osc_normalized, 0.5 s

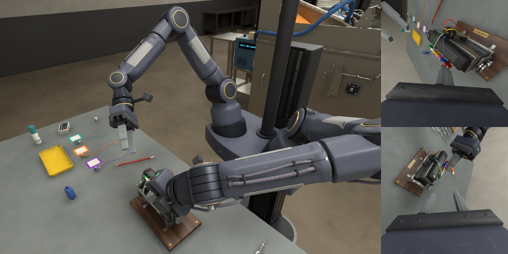R 552 -96 1064, 31 72 -62, 48 44 76, 45. L 568 55 994, 25 -71 -65, -31 58 -75, 0. Base. Camera 711 436 1461, -50 -68 -54, -79 61 -3

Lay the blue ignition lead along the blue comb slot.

[0.000, 0.000, 0.000, 0.000, 0.000, 0.000, 0.18, 0.007, 0.004, -0.004, 0.011, -0.006, -0.001, 0.73, 0.000, 0.000, 0.000]
